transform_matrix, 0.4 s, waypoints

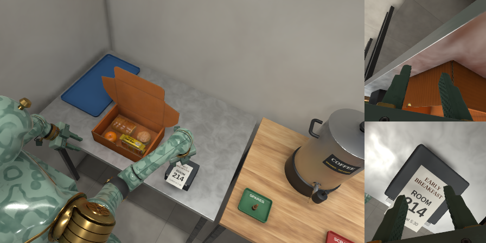R 486 -301 140, 15 -3 -99, 78 -61 14, 50. L 358 147 68, 36 -52 -77, 86 50 6, 39. Base. Camera -8 -442 1144, 55 19 -81, 46 -88 11
right matrix: 0.608 0.780 0.148 0.486 0.791 -0.610 -0.034 -0.301 0.064 0.138 -0.988 0.140; gripper: 0.050
left matrix: -0.353 0.862 0.364 0.358 0.688 0.503 -0.524 0.147 -0.635 0.065 -0.770 0.068; gripper: 0.039
base: 0.000 0.000 0.000

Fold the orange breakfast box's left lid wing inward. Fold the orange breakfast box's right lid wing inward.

right matrix: 0.105 0.960 0.260 0.509 0.994 -0.107 -0.007 -0.301 0.021 0.260 -0.965 0.159; gripper: 0.035
left matrix: -0.119 0.926 0.357 0.404 0.776 0.312 -0.549 0.164 -0.620 0.212 -0.756 0.076
